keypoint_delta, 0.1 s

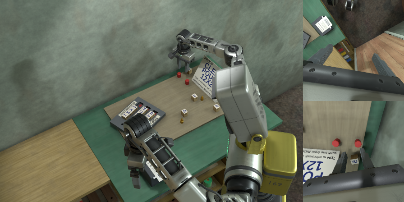R 115 1376 1493, 0 100 0, -77 0 63, 37. L -70 1005 635, 0 100 0, -23 0 -97, 110. Base. Camera 1453, -3 74 67, 100 4 0

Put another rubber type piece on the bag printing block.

R527511526500500501500500501 L500500500 B500500500
